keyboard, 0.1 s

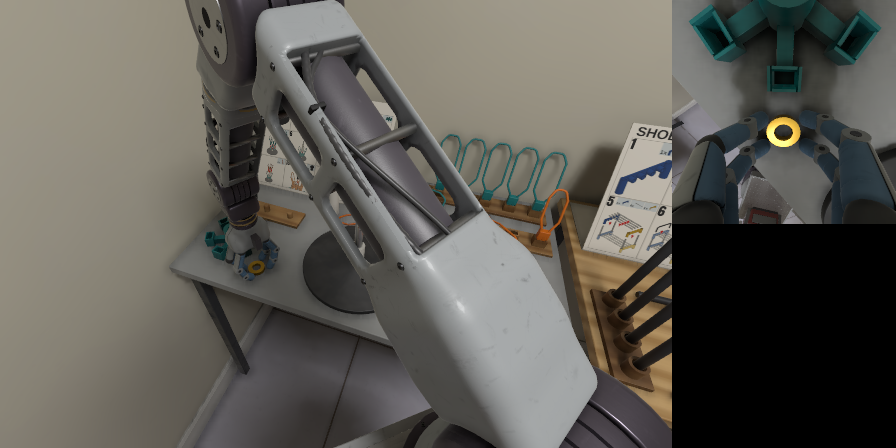R -197 618 494, 0 100 0, 76 0 65, 34, tips 18 -25 147, 18 25 147, -18 25 147, -18 -25 147. Base. Head -19 44. Camera 593, 0 69 72, 100 0 0

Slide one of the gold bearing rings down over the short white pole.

> f1 x1 thumb 0 1 0 index 0 -1 0 middle 0 -1 0 ring 0 2 0
